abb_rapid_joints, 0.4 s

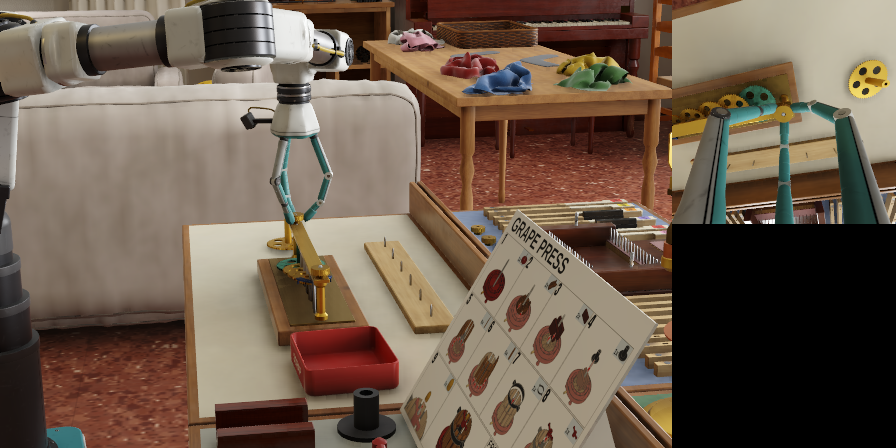R joints 107 36 -106 96 -83 79 -162, 543 -91 114, 0 0 -100, 76 65 0, 21, tips 0 -18 200, 15 8 199, -13 8 199. Torso joints 256. Camera 84 -1964 616, 26 93 -26, 96 -28 -2
MoveAbsJ [107.1,35.7,-106.4,95.6,-83.0,79.2,-162.4], vmax, fine, tool0;
g_MoveTo 21.2;
Set_thumb [0.0,-18.1,199.6];
Set_index [15.4,8.3,199.5];
Set_middle [-12.9,8.3,198.6];
Set_torso [256.2];

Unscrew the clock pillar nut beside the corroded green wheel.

MoveAbsJ [107.0,35.7,-106.1,95.6,-83.1,79.4,-166.7], vmax, fine, tool0;
g_MoveTo 6.5;
Set_thumb [0.0,-8.0,196.5];
Set_index [5.6,0.4,195.5];
Set_middle [-4.9,2.5,195.6];
